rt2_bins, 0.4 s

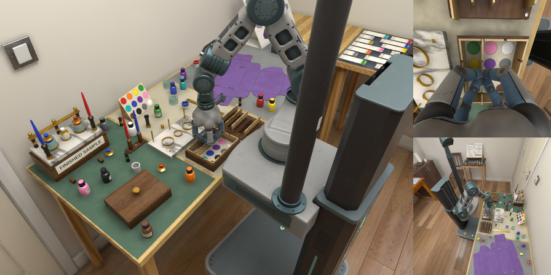R 340 42 804, -3 -1 -100, -78 63 1, 2, tips 0 -10 156, 11 0 156, 0 11 156, -11 0 156. Base. Camera -266 662 1595, 53 -53 -67, -73 -68 -3

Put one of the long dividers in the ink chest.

0 128 128 123 128 128 128 255 128 128 128 128 128 128 128 128 128 128 128 128 128 128 128
